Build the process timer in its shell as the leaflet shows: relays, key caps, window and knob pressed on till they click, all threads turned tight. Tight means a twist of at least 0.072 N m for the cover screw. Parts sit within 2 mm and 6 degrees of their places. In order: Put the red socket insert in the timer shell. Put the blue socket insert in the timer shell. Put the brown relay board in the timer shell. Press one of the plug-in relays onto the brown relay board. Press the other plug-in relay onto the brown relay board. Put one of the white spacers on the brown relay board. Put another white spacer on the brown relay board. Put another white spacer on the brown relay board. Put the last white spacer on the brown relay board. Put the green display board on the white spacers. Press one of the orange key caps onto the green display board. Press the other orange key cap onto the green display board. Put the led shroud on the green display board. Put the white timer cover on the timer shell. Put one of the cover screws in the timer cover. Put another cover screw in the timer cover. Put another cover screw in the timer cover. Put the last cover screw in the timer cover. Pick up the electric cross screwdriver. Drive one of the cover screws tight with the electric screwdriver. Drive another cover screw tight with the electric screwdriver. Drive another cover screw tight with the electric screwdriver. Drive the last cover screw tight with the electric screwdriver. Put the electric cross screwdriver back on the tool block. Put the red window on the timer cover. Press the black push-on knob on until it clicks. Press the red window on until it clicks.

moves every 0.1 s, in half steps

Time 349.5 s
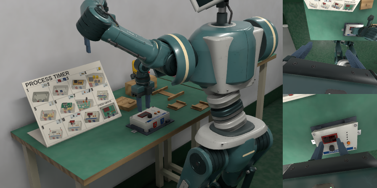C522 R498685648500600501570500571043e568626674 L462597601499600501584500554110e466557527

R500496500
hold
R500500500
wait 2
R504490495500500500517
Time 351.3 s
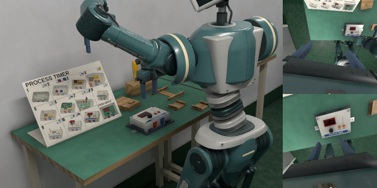C522 R505664637500600500570500571060e567617677 L462597601499600501584500554110e466556527

hold
hold
hold
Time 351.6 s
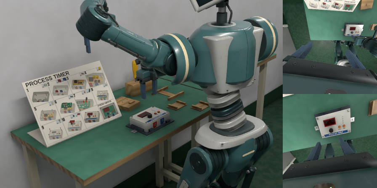C522 R505664637500600500570500571060e567617677 L462597601499600501584500554110e466556527

done
